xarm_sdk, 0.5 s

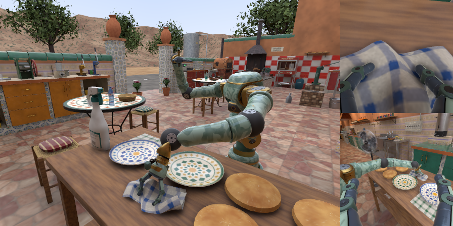R 366 -93 1172, -8 99 -7, 100 8 2, 83, tips 0 -50 96, 0 49 97. L 539 488 810, 43 44 -79, 72 -70 0, 46, tips 0 27 97, 0 -30 96. Camera 509 889 1167, -8 -96 -28, -100 8 0
right.set_servo_cartesian([366.4, -92.6, 1171.8, 167.1, -85.8, 107.5])
right.set_gripper_position(850)
right.move_thumb(0.0, -49.5, 96.4)
right.move_index(0.0, 49.0, 96.9)
left.set_servo_cartesian([539.5, 487.6, 809.6, 179.7, -38.1, 45.9])
left.set_gripper_position(473)
left.move_thumb(0.0, 27.3, 96.6)
left.move_index(0.0, -29.9, 95.7)

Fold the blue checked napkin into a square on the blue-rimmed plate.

right.set_servo_cartesian([367.1, -91.5, 1171.9, 167.7, -85.8, 106.8])
left.set_servo_cartesian([540.3, 488.1, 805.1, 180.0, -37.8, 45.7])
left.set_gripper_position(850)
left.move_thumb(0.0, 57.3, 91.7)
left.move_index(0.0, -52.3, 95.6)
